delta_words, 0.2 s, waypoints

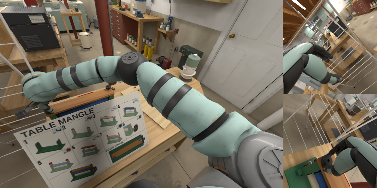R -375 414 292, 0 100 -1, -86 0 52, 11, tips 5 24 103, 13 56 105, 5 38 52. L -560 238 77, -20 92 33, 47 39 -79, 46, tips 12 -10 105, 17 -69 106, 3 -69 105. Base. Head -31 37. Camera 599, 5 69 72, 100 -8 0

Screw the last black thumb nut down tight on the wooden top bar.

R right 1 away 3 cw 8 close 11t516528489i504474489m500499501 L right 2 up 1 away 1 open 1t500500500i500499500 B500500500 E500500
